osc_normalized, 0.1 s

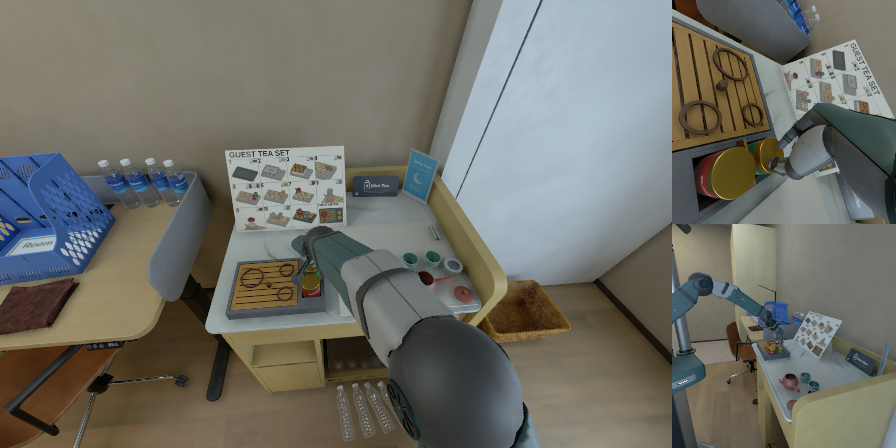R 138 676 90, 21 3 -98, -16 99 0, 9, tips 15 30 125, 15 63 125, 6 43 74. Base. Head 60 45. Camera -19 243 695, 35 62 -70, 87 -50 0

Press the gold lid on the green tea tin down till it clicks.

[0.000, -0.002, -0.029, 0.000, 0.000, 0.000, 0.82, 0.000, 0.000, 0.000, 0.000, 0.000, 0.000, 0.000, 0.000, 0.000, 0.000, 0.000, 0.000, 0.000, 0.000]
